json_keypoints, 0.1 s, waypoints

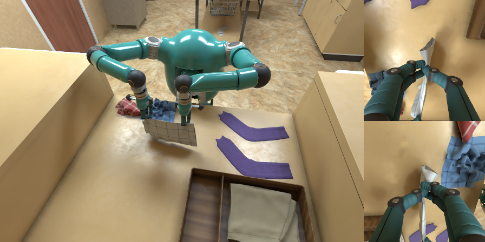R 449 -154 174, -1 0 -100, -100 -1 1, 0, tips 0 0 142, 12 0 143, -12 4 145. L 455 42 175, 0 0 -100, 100 0 0, 0, tips 0 4 143, 12 -6 145, -12 -6 146. Base. Camera 1015 179 878, -62 -17 -77, -21 98 -5
{"right": {"points": [449.9, -153.7, 293.9, 458.5, -153.8, 173.8, 438.5, -153.9, 174.0], "thumb": [0.0, -0.3, 141.7], "index": [11.5, 0.3, 143.1], "middle": [-11.5, 4.3, 145.4]}, "left": {"points": [454.5, 41.3, 295.1, 465.1, 41.5, 175.2, 445.1, 41.5, 175.1], "thumb": [0.0, 4.2, 143.0], "index": [11.5, -5.7, 145.2], "middle": [-11.5, -6.1, 145.7]}, "base": [0.0, 0.0, 0.000]}

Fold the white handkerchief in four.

{"right": {"points": [434.8, -154.4, 278.7, 443.6, -154.4, 158.6, 423.6, -154.5, 158.8], "thumb": [0.0, 12.9, 133.4], "index": [11.5, -9.7, 138.0], "middle": [-11.5, -10.5, 137.4]}, "left": {"points": [439.7, 41.0, 279.8, 450.7, 41.2, 159.8, 429.7, 41.1, 159.8], "thumb": [0.0, -12.6, 133.5], "index": [11.5, 8.8, 137.9], "middle": [-11.5, 9.6, 138.1]}, "base": [0.2, -0.1, 0.000]}
